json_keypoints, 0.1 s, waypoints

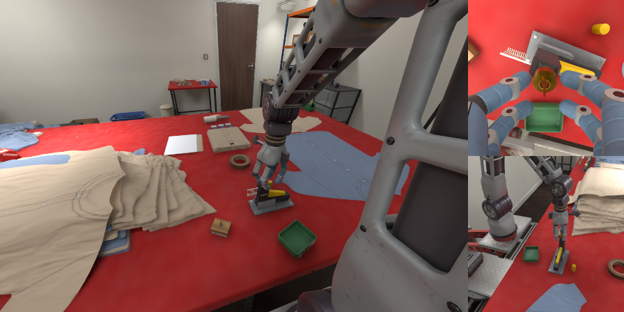R 684 -65 151, 0 0 -100, 37 -93 0, 31, tips 19 -23 147, 18 24 146, -18 23 146, -18 -23 146. Base. Camera 321 165 527, 80 -23 -55, -28 -96 0
{"arm": {"points": [684.6, -65.3, 271.4, 674.7, -41.6, 151.5, 693.5, -88.9, 151.4], "thumb": [18.8, -23.3, 147.0], "index": [18.4, 23.6, 146.5], "middle": [-18.4, 23.2, 146.4], "ring": [-18.4, -23.2, 146.4]}, "base": [0.0, 0.0, 0.000]}

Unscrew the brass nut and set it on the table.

{"arm": {"points": [685.9, -49.0, 271.0, 699.9, -27.6, 151.1, 671.4, -69.7, 151.0], "thumb": [18.8, -24.1, 146.1], "index": [18.4, 23.0, 146.7], "middle": [-18.4, 23.0, 146.8], "ring": [-18.4, -23.0, 146.8]}}
